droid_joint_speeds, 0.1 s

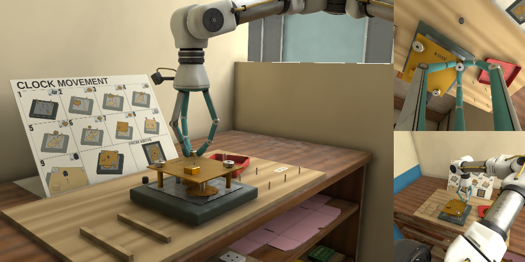R joints 121 25 -113 101 110 -74 157, 609 -53 102, 0 0 -100, 4 -100 0, 20, tips 0 -16 199, 14 8 199, -15 8 199. Torso joints 258. Base. Camera 31 577 320, 65 -73 -20, -75 -67 0

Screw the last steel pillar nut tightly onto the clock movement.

[-0.01, 0.00, 0.01, 0.00, -0.01, -0.01, -0.09, 0.89, 0.000, -0.029, 0.011, 0.030, 0.010, 0.010, -0.031, 0.009, 0.010, 0.000, 0.000, 0.000, 0.00]
